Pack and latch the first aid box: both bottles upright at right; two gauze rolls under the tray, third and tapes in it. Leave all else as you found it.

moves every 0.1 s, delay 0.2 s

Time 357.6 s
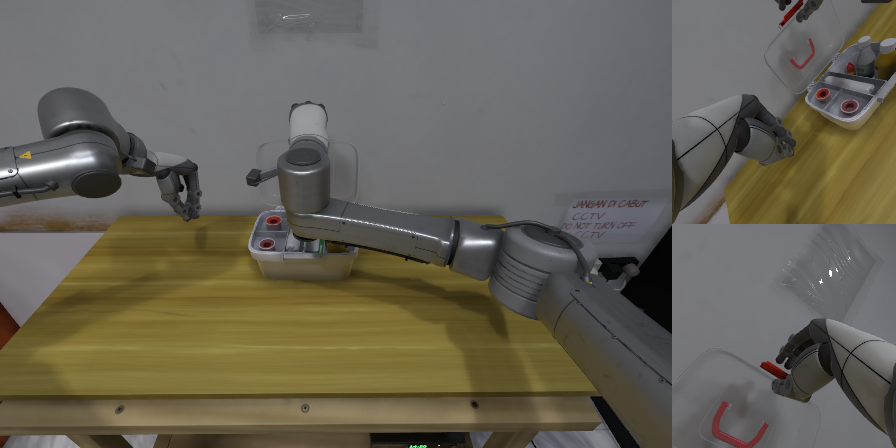C537 R489570415500557582500418557025t515530634i525571635m506571635r489543571e570577326 L433593380500600500465500406000t518455635i526445636m506445635r489456566e365546289 E505537

hold
Rt500501500i500499500m500499500
Rt501504500i500495500m500496500
Rm500496500
Rt501504500i500495500m500496500
Rt500503500i500495500m500496500
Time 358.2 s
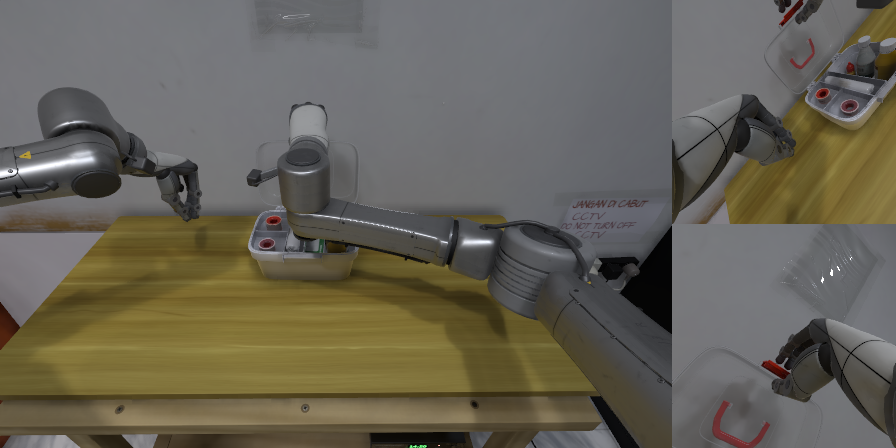C537 R489570416500557582500418557020t516532634i526568635m506569635r489543571e570577326 L433593380500600500465500406000t518455635i526445636m506445635r489456566e365546289 E505537

Rt500503500i500495500m500496500
Rt500503500i500495500m500496500
Rt501503500i500495500m500495500
Rt500499500i500499500m500495500
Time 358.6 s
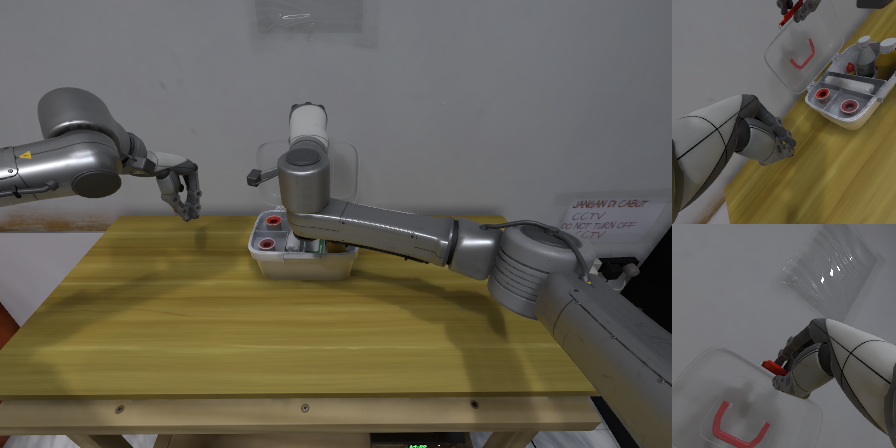C537 R489570416500557582500418557012t516536634i526563635m506564635r489543571e570577326 L433593380500600500465500406000t518455635i526445636m506445635r489456566e365546289 E505537

Rm500495500
Rt501512496i498493497m500496497r500500499
Rt503525491i497487495m499490494r500500497
Rt504534486i496483493m499486491
Rt503532486m499485492r500500497
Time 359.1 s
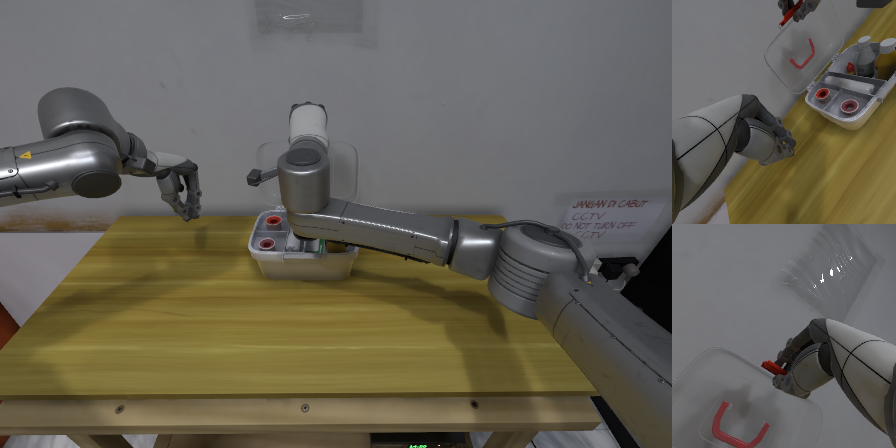C537 R489570416500557582500418557006t516538634i525559635m506560635r489543570e570577326 L433593380500600500465500406000t518455635i526445636m506445635r489456566e365546289 E505537

Rt503531486r500500497
Rt503531486r500500497
Rt503531486r500500497
R501498499499500500500t503531486r500501497
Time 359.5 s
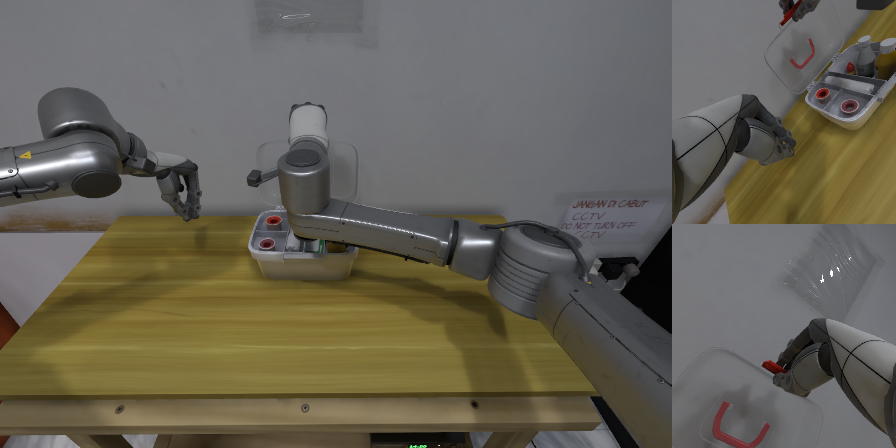C537 R489570416500557582500418557005t517539634i523559635m506560635r489543567e570577326 L434593380500600500465500406000t518455635i526445636m506445635r489456566e365546289 E505537

R501497500494500500500t502531486r500501497
R502495500489501500500t502531486i499484493r500501497
R501494501485501501500t502531485r500501498
R501493502482500501500t502532485r500501498
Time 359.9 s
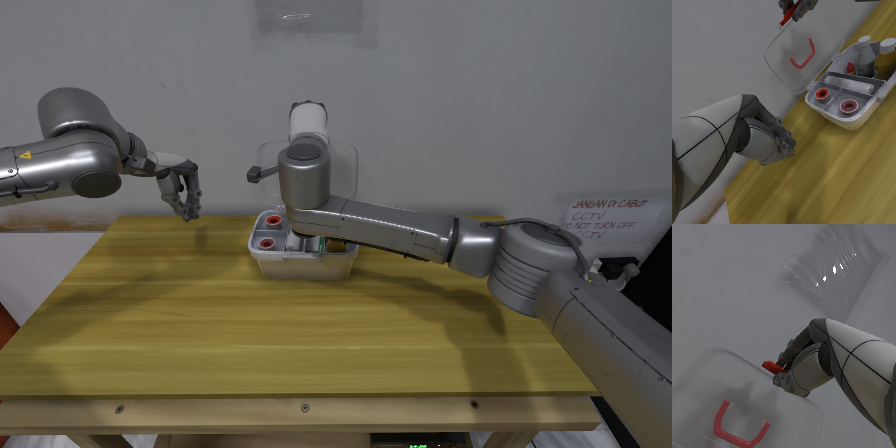C537 R489569416500563578500422563005t516538634i524559635m506560635r489544562e569576327 L433593380500600500465500406000t518455634i526445636m506445635r489456566e365546289 E505537

R501493502481500500500t502533485i497486494m500486493r500501499
R500495502481500500500t501527488i496484493r500502499e488478504
R500495503482500500500t501527488e488477503
R500496503483500500500t500523490i496484493m497487493
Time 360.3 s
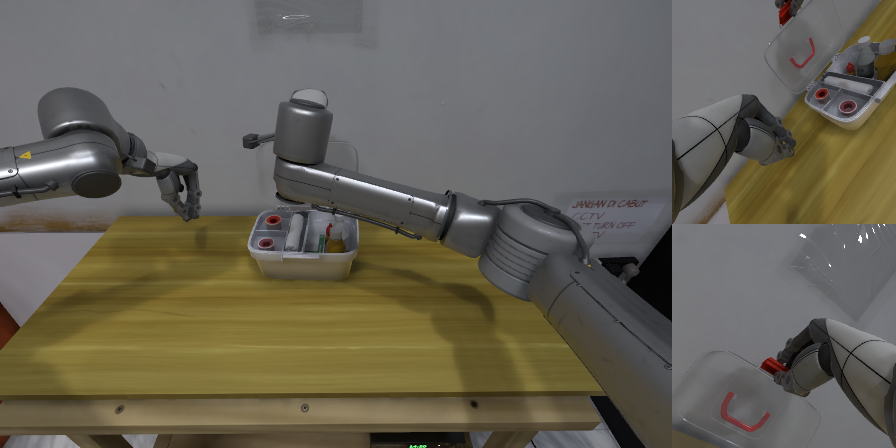C537 R489567417500581558500442581000t518544632i526558635m509558634r489546560e565568328 L433593380500600500465500406000t518455635i526445636m506445635r489456566e365546289 E505537

R500496502487500500500t500523489
R501497500492500500500t500518492i497488495m498490495
R501497499496500500500t500506498i499496499m500497499
Rt500500499i500501500m502500500
